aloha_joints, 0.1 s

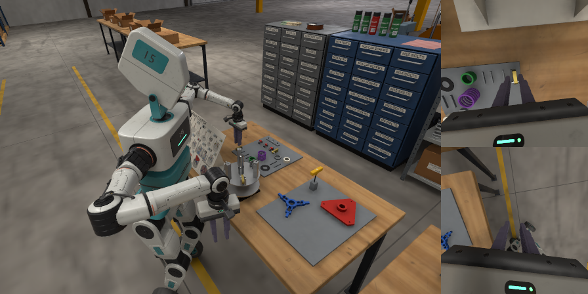R joints 129 66 -122 114 -75 88 -77, 399 -328 1028, 0 0 -100, -86 -50 0, 30. L joints 98 104 -114 109 -98 75 -122, 283 533 853, 0 0 -100, -78 63 0, 23. Torso joints 385. Base. Camera 579 -878 1789, -24 80 -56, 97 25 -5
[1.704, 1.815, -1.995, 1.905, -1.702, 1.304, -2.136, 0.18, 2.250, 1.157, -2.122, 1.982, -1.305, 1.543, -1.350, 0.23, 0.385, 0.000, 0.000, 0.000]

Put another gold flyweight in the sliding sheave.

[1.681, 1.801, -2.026, 1.895, -1.712, 1.247, -2.119, 0.18, 2.249, 1.157, -2.122, 1.982, -1.305, 1.543, -1.350, 0.23, 0.385, 0.000, 0.000, 0.000]
